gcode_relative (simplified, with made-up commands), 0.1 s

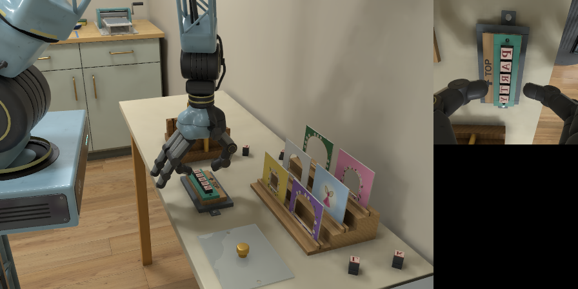R 436 177 866, 0 0 -100, -99 -14 0, 48, tips 0 -37 158, 30 111 167, 0 35 160, -30 111 167. Camera 274 -733 1378, 19 88 -43, 98 -21 1

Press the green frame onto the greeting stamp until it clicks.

G91 G1 X0.0 Y0.0 Z13.9 A0.0 B0.0 C0.0 S49.2
M100 (ring) 0.0 1.3 -1.4
